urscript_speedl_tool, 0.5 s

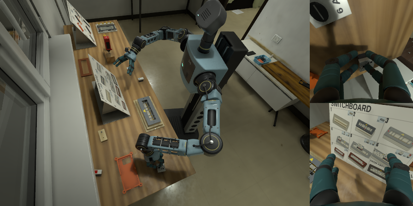R -165 734 804, -51 53 -68, -80 0 60, 112, tips 19 -66 131, 19 66 131, -19 66 131, -19 -66 131. L 90 898 210, 38 90 -21, 92 -35 17, 16, tips 19 16 131, 19 -16 131, -19 -16 131, -19 16 131. Base. Camera 933, 7 81 58, 100 -9 0

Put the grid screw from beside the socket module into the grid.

speedl(in_tool([0.000, 0.000, 0.000, 0.00, 0.00, 0.00]), a=5) # right
rq_move(0) # right
set_thumb([0.000, 0.000, 0.000]) # right
set_index([0.000, 0.000, 0.000]) # right
set_middle([0.000, 0.000, 0.000]) # right
set_ring([0.000, 0.000, 0.000]) # right
speedl(in_tool([0.000, 0.000, 0.000, 0.00, 0.00, 0.00]), a=5) # left
rq_move(255) # left
set_thumb([0.000, -0.015, 0.000]) # left
set_index([0.000, 0.015, 0.000]) # left
set_middle([0.000, 0.007, 0.001]) # left
set_ring([0.000, -0.010, 0.000]) # left
set_base([0.000, 0.000, 0.000])
